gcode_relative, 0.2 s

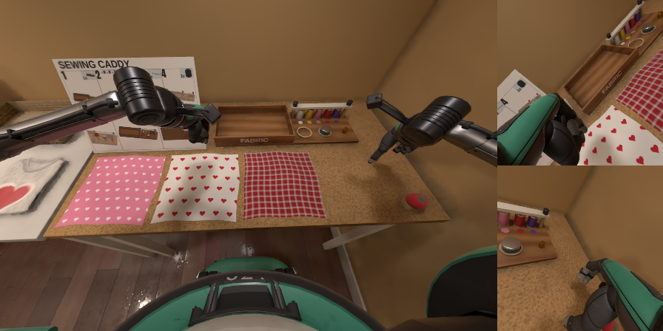R 425 -403 913, 4 0 -100, 63 -78 3, 65, tips 15 7 125, 24 87 125, 6 87 125, -10 40 66, -22 39 60. L 451 107 953, 0 0 -100, -96 26 0, 0, tips 21 -44 80, 17 -48 125, 6 -44 74, -10 -40 66, -22 -39 60. Base. Camera 126 -3 1294, 57 -2 -82, -4 -100 0

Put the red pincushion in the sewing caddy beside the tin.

T1 G91 G1 X-16.2 Y-16.3 Z0.1 A0.1 B0.1 C0.2 S65.3
